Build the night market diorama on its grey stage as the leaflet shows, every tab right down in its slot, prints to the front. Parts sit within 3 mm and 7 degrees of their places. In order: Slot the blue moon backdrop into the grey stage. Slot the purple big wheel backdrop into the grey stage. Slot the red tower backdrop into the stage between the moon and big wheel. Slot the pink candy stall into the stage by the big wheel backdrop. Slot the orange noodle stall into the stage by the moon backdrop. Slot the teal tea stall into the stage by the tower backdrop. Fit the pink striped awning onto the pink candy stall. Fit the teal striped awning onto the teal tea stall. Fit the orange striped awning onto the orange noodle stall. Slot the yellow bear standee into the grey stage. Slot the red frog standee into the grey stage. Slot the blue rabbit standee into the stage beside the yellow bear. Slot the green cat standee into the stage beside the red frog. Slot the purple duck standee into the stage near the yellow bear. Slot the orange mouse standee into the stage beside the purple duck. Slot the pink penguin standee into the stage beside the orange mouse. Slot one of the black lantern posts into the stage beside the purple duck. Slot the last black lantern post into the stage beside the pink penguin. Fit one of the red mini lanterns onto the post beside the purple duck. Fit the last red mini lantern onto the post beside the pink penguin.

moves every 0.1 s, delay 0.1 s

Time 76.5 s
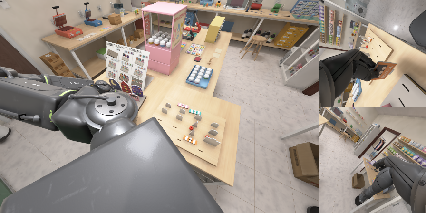C554 R637541217532592521577461550081t513490603i518589604m503590605r489590602l476588586e576531130 L455632345518590539407502537000t513469604i520456606m505456606r492465550l482466546e400540292 E557554

L457501525500456500500
L457501530500456500500
L456501536500456500500
L456501542500456500500
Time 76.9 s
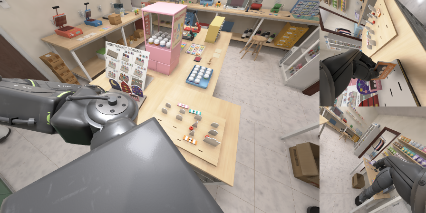C554 R637541217532592521577461550081t513490603i518589604m503590605r489590602l476588586e576531130 L441632354497591542401503488000t513469604i520456606m505456606r492465550l482466546e400539287 E557554

L455501549501456500500
L454501557501456500500
L453501565501457500500
L453501571501458500500
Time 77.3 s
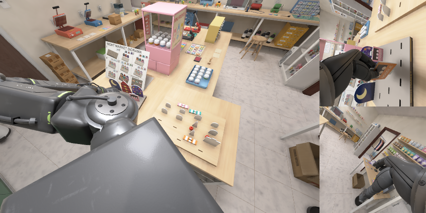C554 R637541217532592521577461550081t513490603i518589604m503590605r489590602l476588586e576531130 L425633370478591536418503443000t513469604i520456606m505456606r492465550l482466546e401541294 E557554

L455502574502460500500
L461506568502465500500
L469510558502471500500t500493498i499504498m500503499l500499499
L481513540501481501500
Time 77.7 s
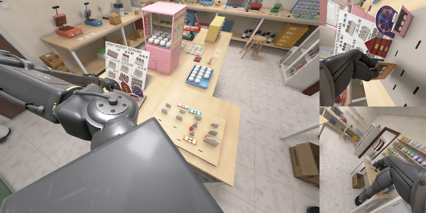C554 R637541217532592521577461550081t513490603i518589604m503590605r489590602l476588586e576531130 L410634391466591523450503414000t513469604i520456606m505456606r492465550l482466546e406543311 E557554

L491513523501489501500
L498510511
L501506504
L501503501
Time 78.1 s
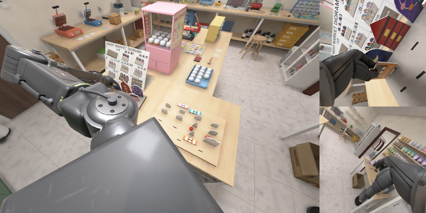C554 R637541217532592521577461550081t513490603i518589604m503590605r489590602l476588586e576531130 L406638398463591519462503408000t512469604i520457605m505456606r492465550l482465545e409546317 E557554

L501502500501500500500
hold
hold
hold
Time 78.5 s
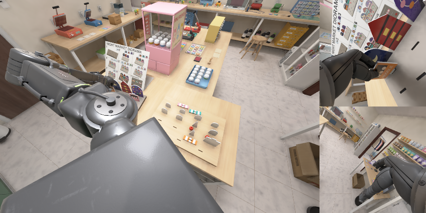C554 R637541217532592521577461550081t513490603i518589604m503590605r489590602l476588586e576531130 L406639399462591520462504408000t512469604i520457605m505456606r492465550l482465545e409548317 E557554

hold
L501500500501498502500e502500504
L502502501503497504500
L502502502503496505500
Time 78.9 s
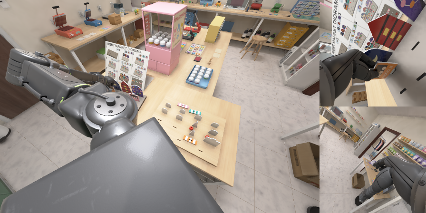C554 R637541217532592521577461550081t513490603i518589604m503590605r489590602l476588586e576531130 L406640399460590520463504407000t512469604i520457605m505456606r492465550l482465545e409548317 E557554

L502502501503496504500
L501501500502497503500
hold
hold
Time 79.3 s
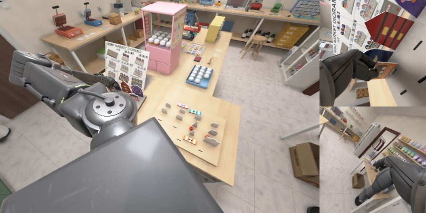C554 R637541217532592521577461550081t513490603i518589604m503590605r489590602l476588586e576531130 L406640400457588521466506406000t512469604i520457605m505456606r492465550l482465545e409549317 E557554

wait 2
L500501499
L500502499
L499503499
L499504499
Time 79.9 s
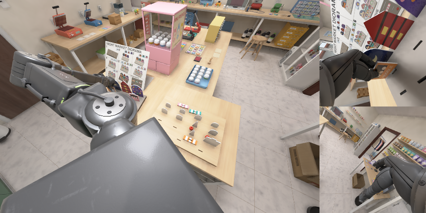C554 R637541217532592521577461550081t513490603i518589604m503590605r489590602l476588586e576531130 L406641400456587521467506406000t512469604i520457605m505456606r492465550l482465545e409550317 E557554

L500505499
L500506499
L500506499t501493498i499503500m500504498
L500506499
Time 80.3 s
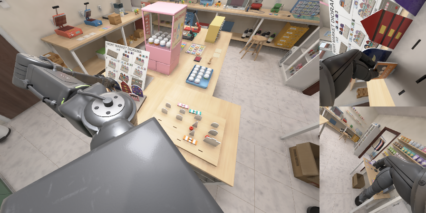C554 R637541217532592521577461550081t513490603i518589604m503590605r489590602l476588586e576531130 L406643400456587521467506406000t512469604i520457605m505456606r492465550l482465545e409552317 E557554

L500505499
L500504499
hold
hold
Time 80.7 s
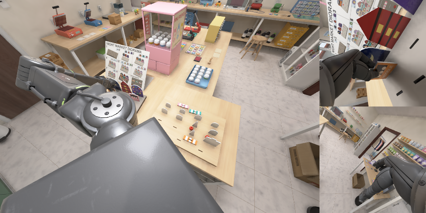C554 R637541217532592521577461550081t513490603i518589604m503590605r489590602l476588586e576531130 L406644400456587521467506406000t512469604i520457606m506456606r492465550l482465545e409553318 E557554

hold
L499500500503500499500t501495498i499502499m499503498
L499500499506500498500t500498500i500501500m500501500
L499499499509500497500t500501500i500499500m500499500
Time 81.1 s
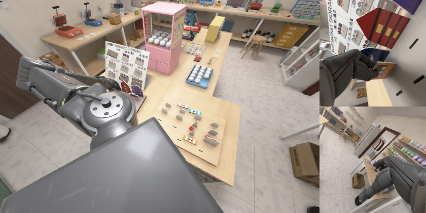C554 R637541217532592521577461550081t513490603i518589604m503590605r489590602l476588586e576531130 L406644400456587522467507406000t512470604i520457606m505456606r492465550l482465545e408555316 E557554

L499499498511500496500t500501500i500498501m500498500
L499498498511500496500t500501500i500496501m500498500
L500497497510500496500t500502500i500496501m500497500
L500488498t500505500i500490501m500493500r500500501l500500501
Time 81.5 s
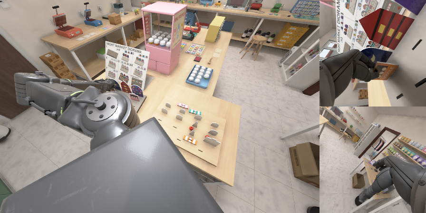C554 R637541217532592521577461550081t513490603i518589604m503590605r489590602l476588586e576531130 L406644400460586532467519407004t512471605i520455606m505454606r492465550l482465545e405563307 E557554

L501479498504501499500t501510500i500487500m500488500r500501502
L502472497502502499500t501512500i500486499m500487500r500502503
L506470496501505500500t501507500l501502503
L514474491500509500500t500502500i500496499r500500502
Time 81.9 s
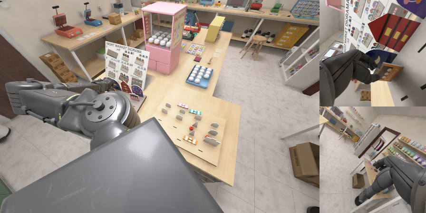C554 R637541217532592521577461550081t513490603i518589604m503590605r489590602l476588586e576531130 L407637399462585536467524409027t513482605i520441606m506442606r492467552l481465546e403559303 E557554

L524481484499515499500m500499499r500500502
L540488473498524499500l500500501
L556494463497534499500l500500501
L567497456497540499500r500499501l500500501
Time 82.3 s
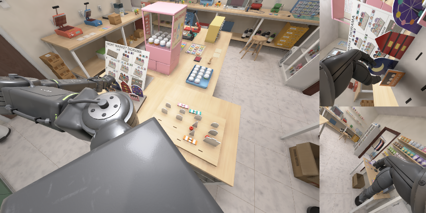C554 R637541217532592521577461550081t513490603i518589604m503590605r489590602l476588586e576531130 L414632395467585541454523414030t513482605i520439606m506439605r492467554l482467548e401555300 E557554

L572498453497544499500l500500501
L574498452497545499500r500499501
L574499452496545499500
L575499453496545500500
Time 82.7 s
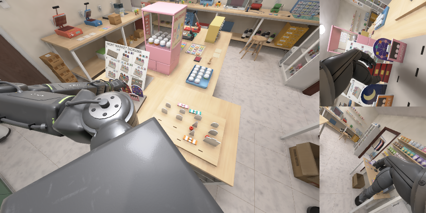C554 R637541217532592521577461550081t513490603i518589604m503590605r489590602l476588586e576531130 L440631379491587549417521448030t513482605i520439606m506439605r492466555l482467550e399553292 E557554

L575499453496545500500e503494518
L575499453496545500500e506494526
L575499453496545501500e511494537
L575499453496546502500e515492546
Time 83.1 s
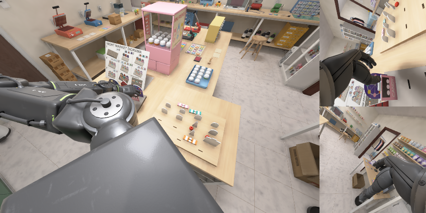C554 R637541217532592521577461550081t513490603i518589604m503590605r489590602l476588586e576531130 L461630366511588545403519486030t513482605i520439606m506439605r492466555l482467550e400551297 E557554

L575500454497546502500e522492556
L575500454497545502500e530493563
L576499454497545502500e539496568
L577499453498545503500e549504570
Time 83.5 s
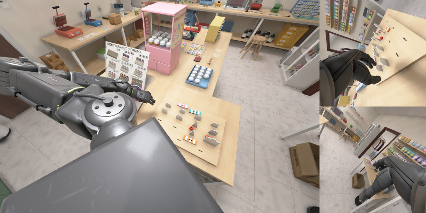C554 R637541217532592521577461550081t513490603i518589604m503590605r489590602l476588586e576531130 L486630351528590533408516534030t513482605i520439606m506439605r492466555l482467550e406549313 E557554

L577499453498545503500
L577499453499545503500
L576498453499544503500
L576498454500544503500
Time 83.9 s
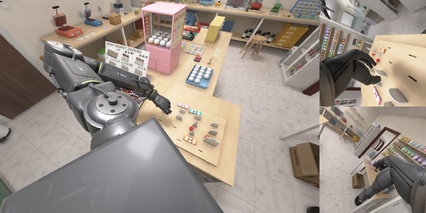C554 R637541217532592521577461550081t513490603i518589604m503590605r489590602l476588586e576531130 L514630334537592512440514579030t513482605i520439606m506439605r492466555l482467550e429552340 E557554

L576498454500544503500
L577498454501544503500e607526536
L577497454502544502500e615520524
L577497453502544502500
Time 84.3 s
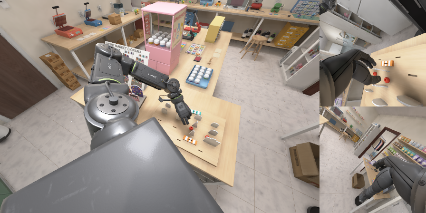C554 R637541217532592521577461550081t513490603i518589604m503590605r489590602l476588586e576531130 L539630319534594493484513598030t513482605i520439606m506439605r492466555l482467550e462561353 E557554

L576497453502543502500
L570500456502540502500
L561504461502534501500
L542507472502524500500
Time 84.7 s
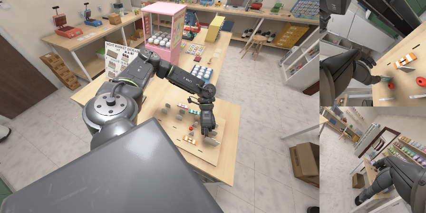C554 R637541217532592521577462550081t513490603i518589604m503590605r489590602l476588586e575532130 L560630307527595482526511596030t513482605i520439606m506439605r492466555l482467550e490565352 E557554

L524510483502514500500
L510509492501507499500
L502507497
L500505500
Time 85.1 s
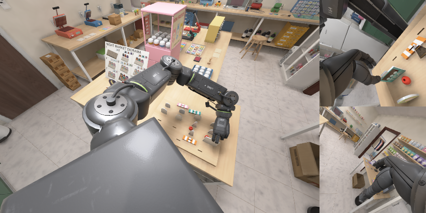C554 R637541217532592521577462550081t513490603i518589604m503590605r489590602l476588586e575532130 L571633300521595478546510588030t513482605i520439606m506439605r492466555l482467550e508568346 E557554

hold
hold
hold
L499500500500501500500
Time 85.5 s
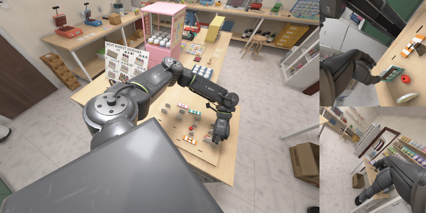C554 R637541217532592521577461550081t513490603i518589604m503590605r489590602l476588586e575532130 L572635299522595478547510588030t513482605i520439606m506439605r492466555l482467550e509569345 E557554

hold
hold
L498499500
hold
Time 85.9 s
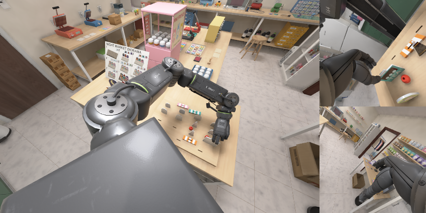C554 R637541217532592521577461550081t513490603i518589604m503590605r489590602l476588586e575532130 L571635299521595477548510587030t513482605i520439606m506439605r492466555l482467550e509569345 E557554

hold
L498504500t500494500i500506500m500504501
L499510500
L499518500t500494500i500506500m500505500
L499523500t500495500i500506500m500506500
L499523500t500495500i500506500m500506500
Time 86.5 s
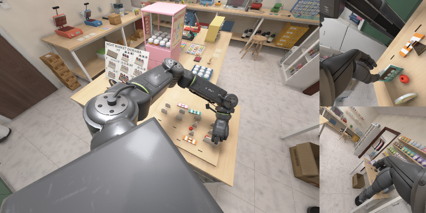C554 R637541217532592521577461550081t513490603i518589604m503590605r489590602l476588586e575532130 L572638299521595477548510587018t513476605i520446606m506444606r492466555l482467550e510572344 E557554

L498521500t500494500i500506500m500506500
L498514500t500494500i500506500m500506500
L498508500t500494500i500506500m500506500
Lt500494499i500507499m500506499
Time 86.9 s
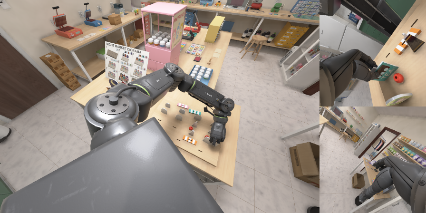C554 R637541217532592521577461550081t513490603i518589604m503590605r489590602l476588586e575532130 L571645299521595477548510587004t513469605i520453606m506452606r492466555l482467550e510575342 E557554

Li500503499m500502499
L499499500t501494497i499503498m500502498r500500499
L499496500t501492497r500500497l501500498
L499493500i499504499m499503499
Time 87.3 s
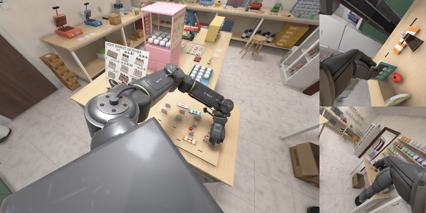C554 R637541217532592521577461550081t513490603i518589604m503590605r489590602l476588586e575532130 L571645299521595477548510587001t513468605i520455605m506454605r492466555l482467550e510575342 E557554

L499489500
L498486500i499505499m499504499r500500498l500500498
L498483500
L498483500
